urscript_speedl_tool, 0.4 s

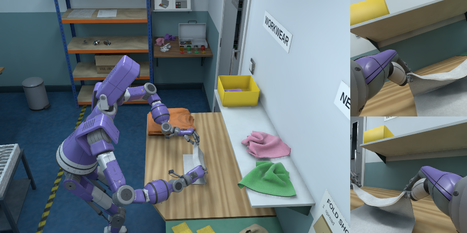R 164 1251 1307, 43 53 73, 75 -66 4, 0, tips 15 40 125, 22 51 126, 4 49 125, -12 47 121. L 148 1251 1546, 63 71 -31, -76 65 -4, 0, tips 14 -38 124, 21 -51 126, 4 -48 125, -12 -47 122. Base. Camera 2141, 0 56 83, 100 -1 0

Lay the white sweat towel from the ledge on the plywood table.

speedl(in_tool([-0.003, 0.014, 0.002, 0.00, 0.00, 0.00]), a=5) # right
rq_move(255) # right
set_thumb([0.000, 0.000, 0.000]) # right
set_index([0.000, 0.000, 0.000]) # right
set_middle([0.000, 0.000, 0.000]) # right
set_ring([0.000, 0.000, 0.000]) # right
speedl(in_tool([-0.001, -0.013, 0.005, 0.00, 0.00, 0.00]), a=5) # left
rq_move(255) # left
set_thumb([0.000, 0.000, 0.000]) # left
set_index([0.000, 0.000, 0.000]) # left
set_middle([0.000, 0.000, 0.000]) # left
set_ring([0.000, 0.000, 0.000]) # left
set_base([0.000, 0.000, 0.000])
